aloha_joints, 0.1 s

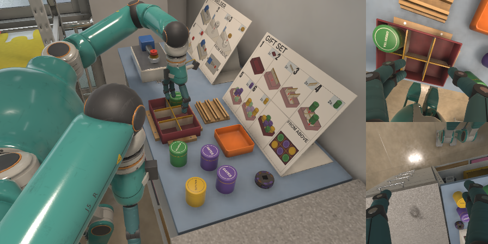R joints 119 108 -56 135 129 -104 -28, 292 -294 1071, 0 0 -100, 0 100 0, 126, tips 0 -75 146, 12 74 147, -12 74 147. L joints 110 72 -65 120 -76 96 7, 424 170 972, 0 1 -100, 38 -92 -1, 75, tips 0 47 145, 12 -46 147, -12 -46 146. Torso joints 405. Base. Camera 338 -568 1517, 11 75 -65, 99 -14 0
[1.927, 1.251, -1.137, 2.092, -1.319, 1.670, 0.124, 0.60, 0.000, 0.047, 0.145, 0.012, -0.046, 0.147, -0.012, -0.046, 0.146, 2.085, 1.879, -0.975, 2.354, 2.260, -1.812, -0.487, 1.00, 0.000, -0.075, 0.146, 0.012, 0.074, 0.147, -0.012, 0.074, 0.147, 0.405, 0.000, 0.000, 0.000]

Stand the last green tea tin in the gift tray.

[1.972, 1.084, -1.152, 2.059, -1.332, 1.676, 0.279, 0.60, 0.000, 0.047, 0.145, 0.012, -0.047, 0.147, -0.012, -0.046, 0.146, 2.085, 1.881, -0.975, 2.354, 2.260, -1.811, -0.490, 1.00, 0.000, -0.075, 0.146, 0.012, 0.074, 0.147, -0.012, 0.074, 0.147, 0.405, 0.000, 0.000, 0.000]
